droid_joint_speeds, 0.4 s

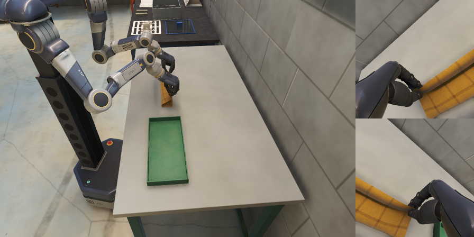R joints 10 40 -73 84 10 -72 52, 494 55 933, 1 0 -100, 97 26 1, 0, tips 15 37 125, 22 49 125, 8 49 126, -10 42 56, -22 42 51. L joints -40 -7 45 112 -3 -70 12, 430 260 926, 1 0 -100, -97 -26 -1, 0, tips 16 -36 125, 26 -47 125, 8 -47 126, -10 -43 56, -22 -42 51. Torso joints 702. Base. Camera 710 -865 1630, -14 72 -68, 98 19 -1

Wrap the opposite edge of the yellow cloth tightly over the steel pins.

[-0.18, 0.07, 0.09, -0.45, 0.04, 0.31, -0.01, 1.00, 0.000, 0.000, 0.000, 0.000, 0.000, 0.000, 0.000, 0.000, 0.000, 0.000, 0.000, 0.000, 0.000, 0.000, 0.000, 0.06, 0.23, 0.09, -0.34, -0.04, 0.19, -0.20, 1.00, 0.000, 0.000, 0.000, 0.000, 0.000, 0.000, 0.000, 0.000, 0.000, 0.000, 0.000, 0.000, 0.000, 0.000, 0.000, 0.000, 0.000, 0.000, 0.000]
